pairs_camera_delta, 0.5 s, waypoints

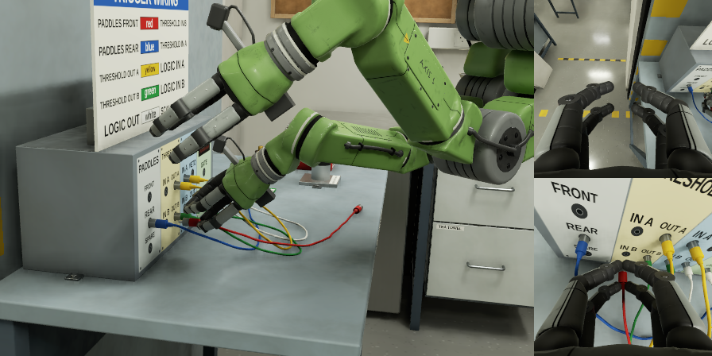R -120 62 1164, -75 50 43, 18 -47 86, 0, tips 18 -7 146, 18 6 146, -18 9 146, -18 -10 146. L -103 -47 764, -79 54 31, 21 -23 95, 26, tips 18 21 147, 18 -21 147, -18 -21 147, -18 21 147. Base. Camera 1300, 3 -97 -23

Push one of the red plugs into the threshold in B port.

R: position x=-12 y=+8 z=+11 rotation rx=+0.8 ry=+1.9 rz=+0.2 grip=+1 thumb thumb_x=+0 thumb_y=+2 thumb_z=-1 index index_x=+0 index_y=-4 index_z=-2 middle middle_x=+0 middle_y=-5 middle_z=-2 ring ring_x=+0 ring_y=+5 ring_z=-2 | L: position x=+0 y=+0 z=+0 grip=-1 index index_x=+0 index_y=+0 index_z=+0 middle middle_x=+0 middle_y=+0 middle_z=+0 ring ring_x=+0 ring_y=+0 ring_z=+0 | base forward=+0 left=+0 turn_left=+0.0
